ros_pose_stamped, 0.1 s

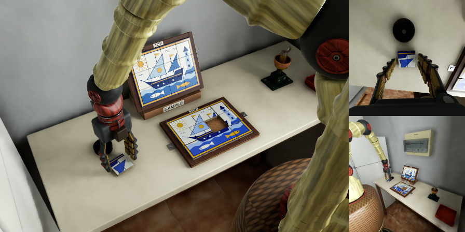R 484 304 855, 0 0 -100, 26 -97 0, 68. Camera -139 424 1663, 63 -30 -72, -43 -90 0
pose: {position: {x: 0.4841, y: 0.3035, z: 0.8553}, orientation: {x: 0.992, y: 0.129, z: 0.000, w: 0.002}}
gripper: {position: 0.0678}

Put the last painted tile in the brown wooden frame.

pose: {position: {x: 0.4853, y: 0.3040, z: 0.8478}, orientation: {x: 0.992, y: 0.128, z: 0.001, w: 0.001}}
